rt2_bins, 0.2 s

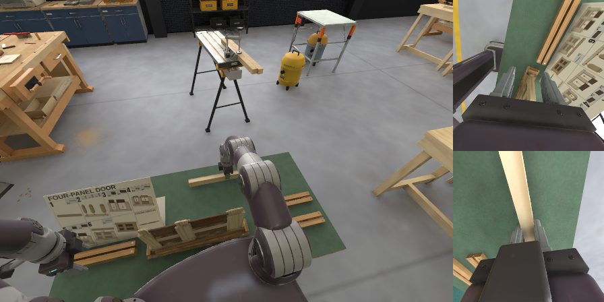R 551 -272 815, 0 1 -100, 98 -19 0, 24. L 300 329 1066, -1 -1 -100, 100 -1 -1, 54. Base. Camera 16 -32 1703, 60 -27 -75, -41 -91 0

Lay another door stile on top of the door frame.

0 128 128 161 128 127 119 255 128 128 128 128 128 128 108 128 128 128
